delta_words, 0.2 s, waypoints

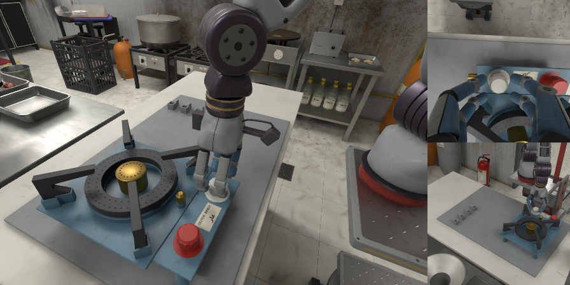R 23 315 311, 0 100 -1, -35 -1 -94, 39, tips 19 -28 146, 18 28 146, -18 28 146, -18 -28 146. Base. Camera 417, 3 59 80, 100 -4 0

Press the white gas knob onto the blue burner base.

R right 10 up 43 away 16 tipaway 0 open 3t500497500i500502500m500503500r500498500 B500500500
